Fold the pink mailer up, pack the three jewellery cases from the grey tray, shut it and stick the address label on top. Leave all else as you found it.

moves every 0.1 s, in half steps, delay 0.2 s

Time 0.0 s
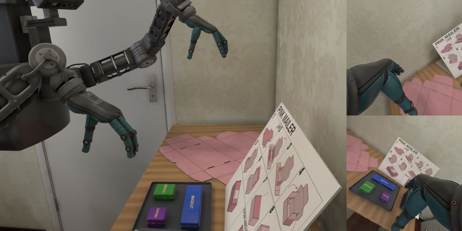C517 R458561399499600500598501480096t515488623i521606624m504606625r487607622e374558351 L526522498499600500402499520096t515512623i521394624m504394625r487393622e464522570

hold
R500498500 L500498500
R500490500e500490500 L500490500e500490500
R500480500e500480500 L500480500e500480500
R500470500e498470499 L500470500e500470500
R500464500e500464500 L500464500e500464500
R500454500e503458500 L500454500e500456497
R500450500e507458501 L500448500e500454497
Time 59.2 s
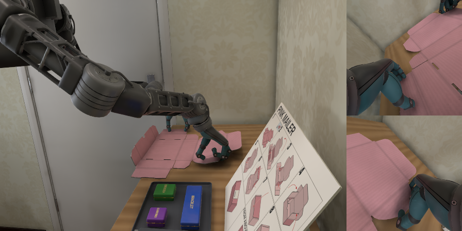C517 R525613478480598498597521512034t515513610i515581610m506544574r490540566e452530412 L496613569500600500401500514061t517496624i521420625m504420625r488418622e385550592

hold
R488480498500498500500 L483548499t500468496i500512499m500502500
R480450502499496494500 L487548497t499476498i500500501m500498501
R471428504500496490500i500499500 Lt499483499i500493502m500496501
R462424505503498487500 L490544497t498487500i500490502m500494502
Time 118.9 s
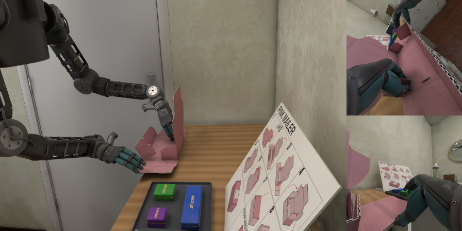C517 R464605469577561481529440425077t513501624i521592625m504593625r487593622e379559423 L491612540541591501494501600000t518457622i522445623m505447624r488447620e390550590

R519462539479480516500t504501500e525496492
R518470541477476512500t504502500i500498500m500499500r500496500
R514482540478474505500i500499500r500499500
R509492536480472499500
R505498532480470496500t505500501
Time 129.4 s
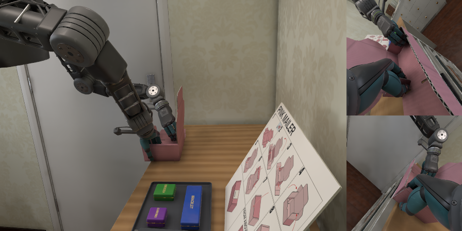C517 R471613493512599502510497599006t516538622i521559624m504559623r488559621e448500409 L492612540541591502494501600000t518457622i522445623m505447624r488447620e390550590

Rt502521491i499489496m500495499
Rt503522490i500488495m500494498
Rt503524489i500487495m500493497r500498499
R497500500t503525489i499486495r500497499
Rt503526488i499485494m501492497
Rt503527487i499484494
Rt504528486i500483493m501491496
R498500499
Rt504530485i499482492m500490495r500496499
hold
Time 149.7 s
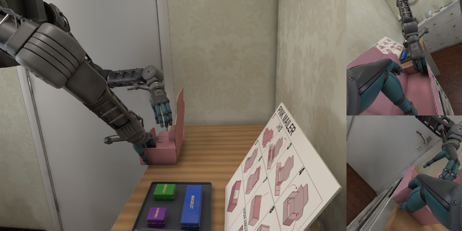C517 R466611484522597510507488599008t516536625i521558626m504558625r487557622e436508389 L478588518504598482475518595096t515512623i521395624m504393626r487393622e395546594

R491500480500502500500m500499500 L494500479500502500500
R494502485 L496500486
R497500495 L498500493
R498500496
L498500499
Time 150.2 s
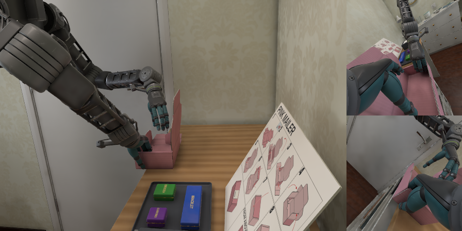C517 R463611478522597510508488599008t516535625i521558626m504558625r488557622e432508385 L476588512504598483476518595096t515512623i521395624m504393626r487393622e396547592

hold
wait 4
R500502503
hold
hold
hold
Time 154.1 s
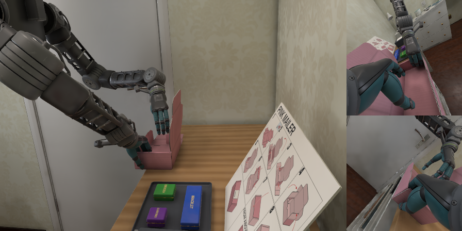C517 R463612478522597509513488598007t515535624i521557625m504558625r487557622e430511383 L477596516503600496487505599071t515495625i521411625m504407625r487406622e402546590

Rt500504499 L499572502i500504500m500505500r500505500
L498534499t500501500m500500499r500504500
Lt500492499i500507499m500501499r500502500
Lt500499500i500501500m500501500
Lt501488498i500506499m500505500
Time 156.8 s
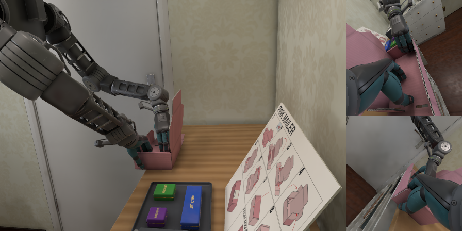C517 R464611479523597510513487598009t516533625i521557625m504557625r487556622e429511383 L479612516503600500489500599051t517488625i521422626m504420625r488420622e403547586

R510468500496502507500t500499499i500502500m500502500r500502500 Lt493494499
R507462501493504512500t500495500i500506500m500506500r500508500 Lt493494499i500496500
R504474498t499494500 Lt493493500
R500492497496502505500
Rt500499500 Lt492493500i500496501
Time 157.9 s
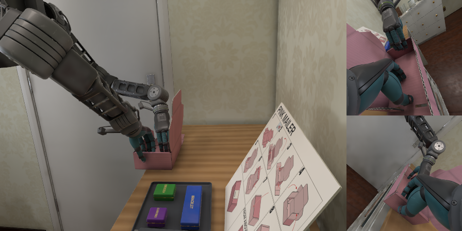C517 R466604479518598506516491598023t515527624i521566625m504566625r487567622e435502385 L478613517503600500488500599051t516486625i521420625m504420625r488420622e402548586

Li501497500
hold
R498498499t500499500i500501500m500501500r500501500 Lt491493499
R505474497499508504500 Lt490494499
R512440495500520510500i500502500m500502500
R516428490503530513500 Li501498501
R509444486505534512500t500499500r500501500
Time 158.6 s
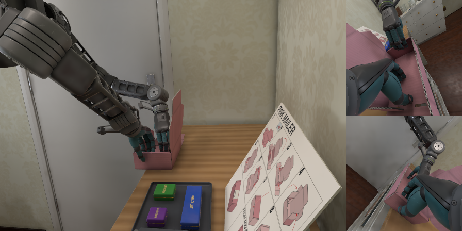C517 R466600478517598505520492598025t515527624i521566625m504567625r487568622e435498383 L478613517503600500488500599050t516485624i521419625m504420625r488420622e402548586

R502464481509536515500 Lt490494499i501498501
R499474479510536513500t500499500i500501500m500501500r500501500
R499478479513536513500t500499500 Lt493496499i501498500
R497482479513536513500t500499500i500501500r500501500 Lt494496499
R499482479513536513500t500499500
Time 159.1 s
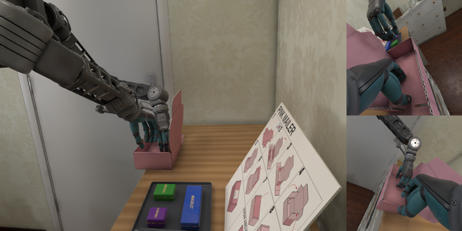C517 R468588474506599509552490585028t515526624i522568625m504569625r487569622e426500374 L479613517504600499488501599049t513484624i521420626m504420625r488420622e402548586

R501480480511536512500t500499500i499501500m500501500r500501500 Lt495497499
R504478480512536510500t500499500 Lt495497500
R504478483512536510500i500501500e473506483 Lt496497500
R508478484511538509500
R514474486509538508500t500499500 L492528501i500498501
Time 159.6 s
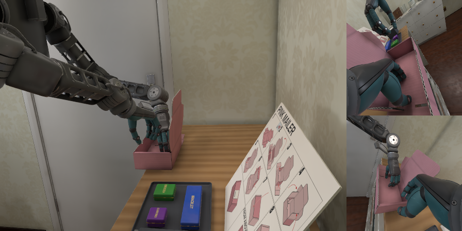C517 R468583470500598518575488565030t515525624i521569625m504570625r487570622e417503368 L479613517504600499488501599049t513485624i521420625m504420625r488420622e402548586

R519472487511538506500 L492530501t497497501
R525470489510538503500 Lt497498501
R528470492509538502500
R526468493509538502500 Lt498498500i500497500
R526468493507540504500
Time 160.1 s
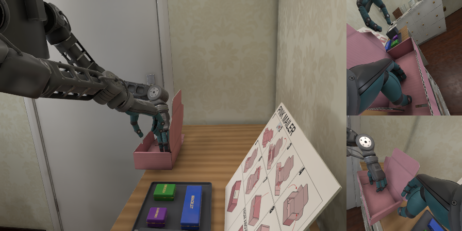C517 R474575468503596527594488533031t515524624i521570625m504570625r487570622e413506367 L479612516504600500488501599049t513485625i521421626m504420625r488420622e402548586

R529466493509540502500 L492530504t498498500i500496500
R528468494509538502500e514506511 Lt499498500
R529468493509538502500
R534474494507534504500 Lt499498500
R539482493506530502500 Lt499498500i499496500
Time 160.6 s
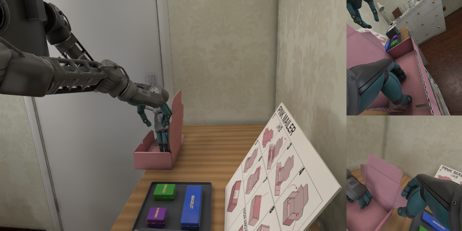C517 R482567466511594532599489498031t515524624i521570625m504570625r487570622e415508369 L479613517504600500489500599050t514485624i522421625m504420625r488420622e402548586

R538492495504520501500 Lt500499500
R531500497
R521506497
R511506499
Lt501499501
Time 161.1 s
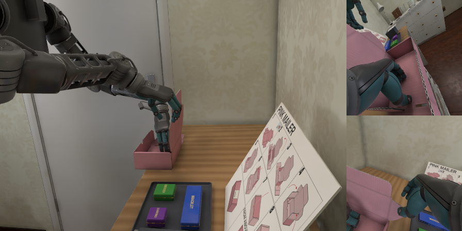C517 R490565466515593533598491483031t515524624i521570625m504570625r487570622e419510372 L479613517504600500489500599050t514485624i521420625m504420625r488420622e402548586

Li499497501
Lt501500501
Lt501500501
hold
Lt502500501
hold
hold
L490530502i499496500
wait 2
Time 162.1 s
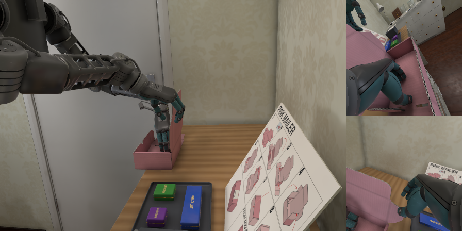C517 R491565466515593533598490483031t515524624i521570625m504570625r487570622e419510373 L479613517504600500489500599050t515486625i521420625m504420625r488420622e403548586

R497528503500494503500t500501500m500499500r500498500 Lt502501500i499497500
R498552509502490504500t501508498i500496499m501497499r500496500
R497560513500490503500t500505500i500496500m500495500e504516514
R497548516m500495500r500494500e507516516
R497540513500498500500t500501501i500497501m500496500
R494536513t500503500i500496500m500497500 L489530504
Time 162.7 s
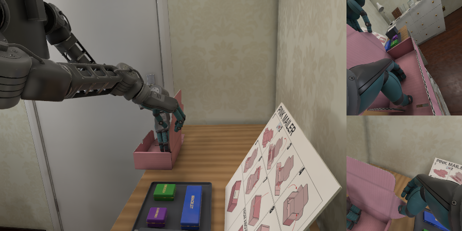C517 R491575468511593534599492489022t515529624i521566625m504565625r487566622e420513375 L479613516504600500489500599051t515486624i521420625m504420625r488420622e403547586

R495522506t501506498i500497499m500498499 L489532504
R497510503t502518494i499491497m500494498 Lt502500501
Rt500503499i500498499m500499499 Li500498501
Rt500508498i500494499m500497500r500496500
Rt499489504i500501502m500498502r500494500
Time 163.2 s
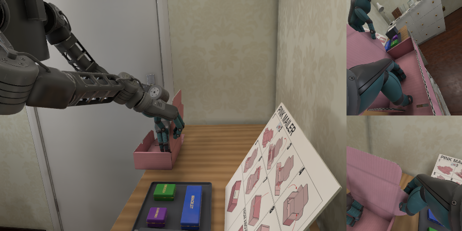C517 R491580470511593534599492489003t516541621i521558623m504560624r487562622e420516377 L479613516504600500489500599051t515486624i521420625m504420625r488420622e403547586

Rr500494499
Ri500499502m500496501r500494499
Ri500496501m500494500r500494500 Lt501499500
Ri500494500m500494500
Ri500493499m500495499 Li500497500
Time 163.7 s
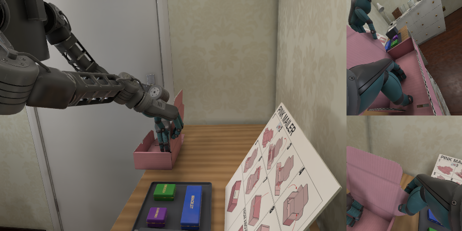C517 R491580470511593534599492489011t515530625i521558626m504556626r487554622e420516377 L479612516504600500489501599051t515487625i521421626m504420625r488420622e403547586

Rt501517495i500491496m500496497
Rt503532488i499485493m501493496
Rt505540480i498481489m501491494
Rt504533483i498480490r500496500
Rt504532483i498479489m501490494 Lt500499501
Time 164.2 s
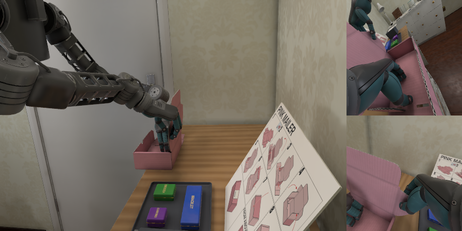C517 R491580470511593534599492489000t516539623i521551624m504550624r487551622e420516377 L479613516504600500489501599051t515486624i521420625m504420625r488420622e403547586

Rm501489494 Li500498500
Ri498478488r502493496 Lt500498501
Rr502494497
R496500499500502500500
R494500501499516502500
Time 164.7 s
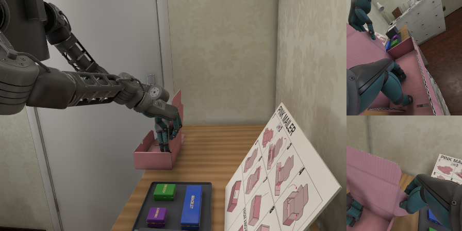C517 R491580470511593534599492489000t516539623i521551625m508550624r488548622e420516377 L479613516504600500489500599051t515486625i521420625m504420625r488420622e403547586

R493500502499530502500
R492498504497538500500 Li500499500
R490498502497540500500e515524533
R492498504497540500500
R492498504496540502500
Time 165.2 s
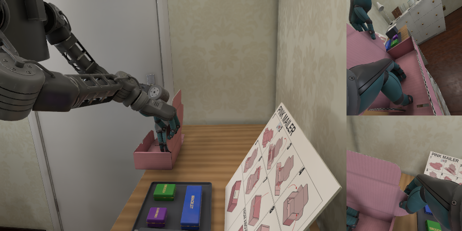C517 R490580470518594529594492466000t516538623i521550624m508550624r488548622e421521382 L479613516504600501489500599051t515486625i521420625m504420625r488420622e403547586

R492498504496540502500i498480489m497489493r501494497
R492500504496542502500
R493500505496542502500 Lt499498500i500499501
R492500504496542502500t505533483m499490495e516522552
R492500504496540502500e515520551 Li499500501
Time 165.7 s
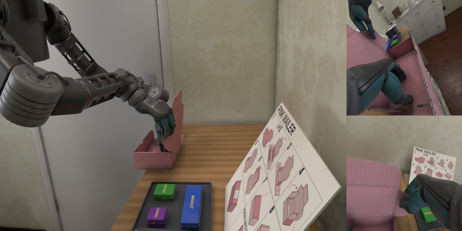C517 R489580471526595519577492436000t516538623i520550624m505550624r487548622e425528393 L479613516504600501489500599051t515486625i521420625m504420625r488420622e403547586

R492500504496540502500e514520553
R492502504496540502500m503493496e511522556
R493502502496540502500e509520554
R493502505496540502500e515510554
R492502506497538500500t503525489i499484492m501493496r501495498e541474544
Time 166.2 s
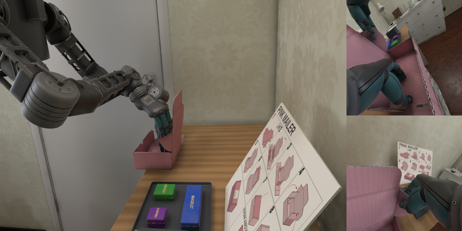C517 R487579472529595506551490414000t516538623i520550624m504550624r487548622e428533406 L479613516504600500489501599051t515486624i521420626m504420625r488420622e403548586

R489500504497524500500t501509497i500495498m500498499r500498499e548456524 Li501500500
R486498501497510500500t500499500i500501500m499501500r500501500e536460506
R481498505t500497500i499504500m499503500r500504500e524470502
R479496506t500500499i499501500m499500500r501500499e523470501
R480496509t500499500i500502500m500501500r501500499e522470502
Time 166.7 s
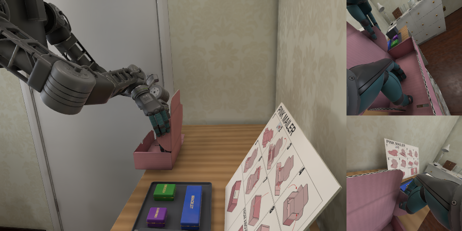C517 R485579473530595499534488407001t516536624i521552625m503552625r487552623e436526412 L479613516504600500489501599051t515487624i521420625m504420625r488420622e403548586

R478498511t500494500i500507500m500510500r499511501e519472505
R476500514t500492501i500510501m500513500r500514498e519472508
R474500515t500495501i500508501m501512500r501508498e520474514 Lt499497501
R478500521t500496501i501508501m501509500r501510498e518478520
R483500527t500496500i501506500r501508497e517482527
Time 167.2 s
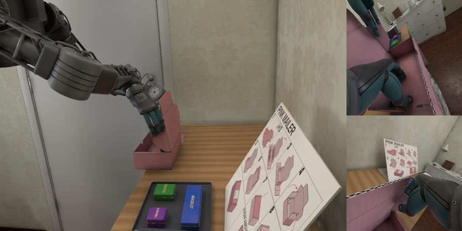C517 R480578476530595499535488407019t516529624i520562625m503565625r487566622e441518414 L479613516504600500489501599051t515487624i521420625m504420625r488420622e403548586

R489500535i501505499m501502500r501507497e513488534
R495500535i500502499e510494535 L486532504499502502500t500496500
R498500527m501496499r500498501 Li500499500
Ri500493498m500495499r499495502
R496500507i500489498m500495499
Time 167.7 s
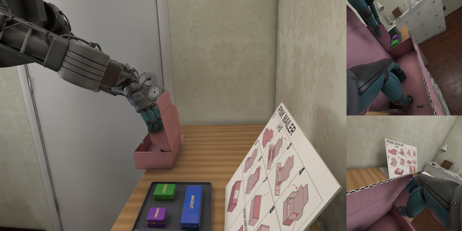C517 R478578482530595498534488407034t515526624i521578626m504572626r488574620e444516421 L480612516504600500489500599051t516487625i521421625m504420625r488420622e403548586

Ri500487498
Ri500486498m500496499 Lt499495500
Ri501485498 Lt499494500
Ri501485498 Li501498501
R496500505502496501500t500498500i501487498m500501500r500501500
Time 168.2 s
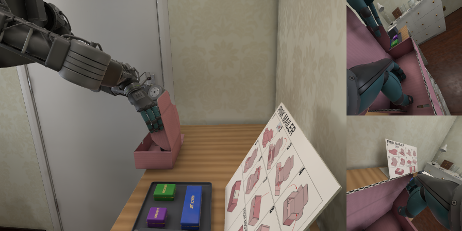C517 R478578482530595498534488407030t515525624i521575626m504567625r487570621e444516421 L480612516504600500489501599051t515487625i521421625m504420625r488420622e403548586

R491484485503484500500i500486498m500503501 Lt500494499
R488464461504470498500m500504501r500502500 Lt500493499
R491452446504462498500t500499500i500487497
R496454445503460500500t500499500i500493498m500502500e491442401
R497464451503460500500i500499499r500501500e486442410
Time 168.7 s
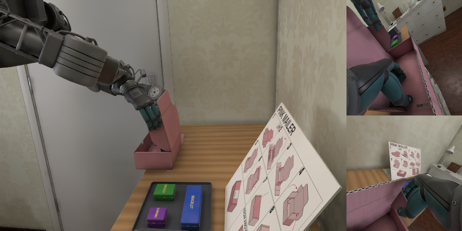C517 R477571475530595507552490415028t515523624i521562624m504570626r487571621e444510408 L479613517504600500489501599051t516486624i521420626m504420625r488420622e403548586

R493472458503462500500t500499501i500508502m500502500 Lt499495500
R488480467503462500500t500499500i500510502m500501500
R487484471503462500500t500499500i500509502m500501500r500501500 Li501500500
R489488473504462498500t500499500
R490492471506462499500t500498500i500503500m500502500r500502500 Lt499495501
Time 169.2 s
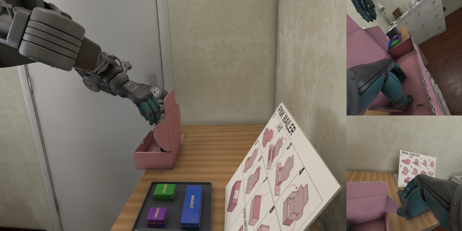C517 R476565467526595518575491434034t515522624i521570625m504572625r487572621e438499388 L479613517504600499489501599051t516486624i521420626m504420625r488420622e403547586

R499500470513466497500e446470427
R508512468518470497500t500497500i500503500m500503500r500502500 Li501501500
R525528469527482496500t500498500r500502500
R538542469534494497500t500497500i500503500m500503500r500503500
R547552471538502495500 L486532504
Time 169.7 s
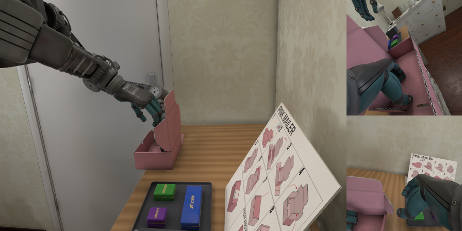C517 R477566461522591536590496456040t515519624i521574626m504575626r487575621e425493371 L479613516504600501489500599051t515486625i521420625m504420625r488420622e403548586

R549552473538506495500t500497500i500503500m500502500r500502500
R542548480535506498500t500498500i500502500
R533542488530506499500r500501500e492522501 Lt499495500
R517528501520504498500 Li501501501
R501514514510502498500 Li501502501
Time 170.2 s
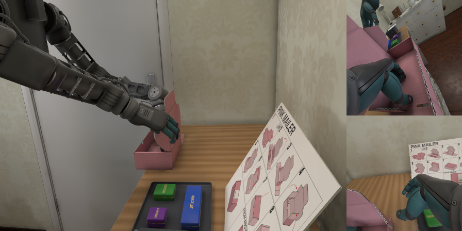C517 R489577457526575561588507454046t515516624i521578626m504577626r487578621e418499367 L480613516504600501489500599051t516486625i521420625m504420625r488420622e403548586

R494504516
R495502509
hold
Li501502500
hold
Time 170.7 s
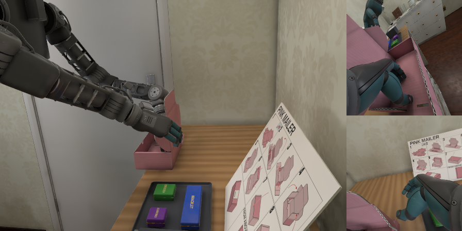C517 R489579459527572564588508453046t515516624i521578626m504577626r487578621e419501369 L480612516504600500489500599051t516486625i521420626m504420625r488420622e403548586

hold
R485502509498500493500
R475504518496500483500 Lt499495499
R467504524497500479500 Li500502500
R471502523498500477500e484542507
R479502516499500486500
R487504513499498494500t500501500i500499500
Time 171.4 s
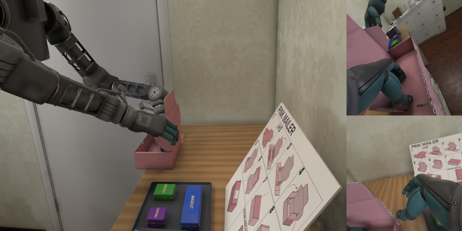C517 R485579463535570562589497454046t515516624i521578626m504577626r487578621e417507370 L480613516504600500489501599051t516486624i521420625m504420625r488420622e403548586

R497500516498486499500
R498502524497472500500t501501500m500499500r500499500
R500502526497464500500i500499500 Lt499495501
R501502527497462500500t501501500
R501502527497462500500t501500501i500499500m500499500r500499500 Lt499494501
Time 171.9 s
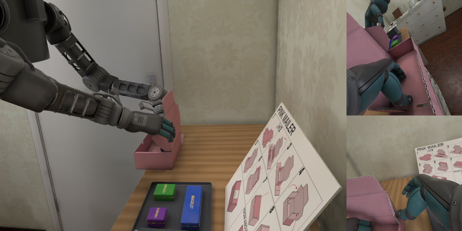C517 R484579468530570565593492465044t514518624i521577626m504577626r487578621e417507370 L479613516504600499489501599051t515487624i521420625m504420625r488420622e403547586

R503502528496462502500t501500500i500499500r500499500 Li501502500
R503502528496460502500i500499500m500499500e526476509
R504500527497462500500t501500500r500497500e530476514
R506500528499470502500t501505500i500497500m500498500r500497500
R506500528499482502500t502510499i500494499m500497499r500495500
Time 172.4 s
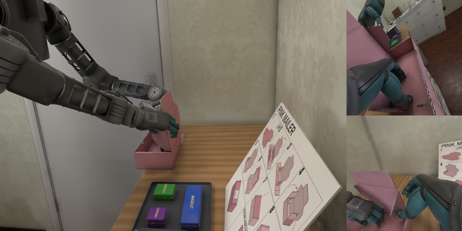C517 R484579475506572569600492499041t514519624i521576626m504576625r487576621e422503372 L480613516504600500489500599051t515486625i521420625m504420625r488420622e403547586

R504502524t503516497i500491498m500495498
R502502517500502500500t502511498i500494499m500496499r500496500
R503502513500508500500t501503500i500498500r500496500
R504500511502512501500t501502500i500497500r500496500
R504500508503514500500t501503500i500496500m500498501r500496500 Lt499494499
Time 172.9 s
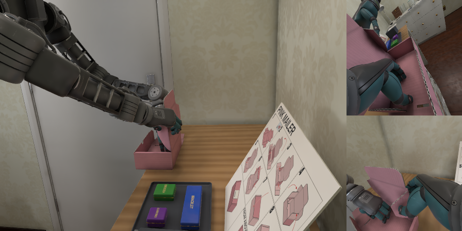C517 R486579481499572569599493509026t515529623i521569624m504571624r487570621e426502376 L480613516504600501489500599051t515486625i521420625m504420625r488420622e403547585

R502502507501516498500t502506499i500496499m500497500
R501502506500516500500t502508499i500496500m500497500r500498500
R502500504502516501500t501508498i500495499m500496499r500498500
R502500504503516500500t501508498i500494499r500498500 Li501503500
R500500503501514498500t501508498i500493498m500496499r500497500
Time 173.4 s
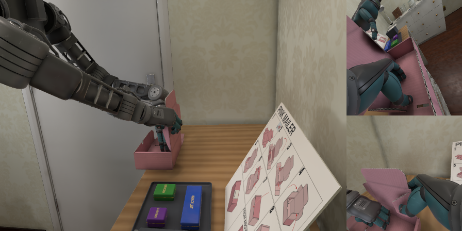C517 R487579482507572570600493497019t515533623i521566625m504567625r487565621e427505377 L480613516504600500489501599051t515486624i521420625m504420625r488420622e403547586

R500500500500510500500t502508498i500493499 Lt499493500
R500500500500506500500t502508498i499493499m500497500r500498500
Rt501503500i500496500r500498500
Rt500498501i500499500m500500501r500498500
Rt500498501i500499500m500500501r500497500
